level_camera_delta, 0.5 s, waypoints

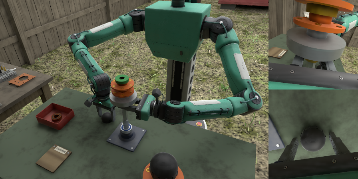R -170 693 772, 0 100 1, -86 0 50, 74. L -67 514 654, -94 0 34, 34 1 94, 35. Base. Camera 715, -2 57 82, 100 4 0

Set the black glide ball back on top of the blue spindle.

R500506500499500500460 L500566501501500499465 B500500500
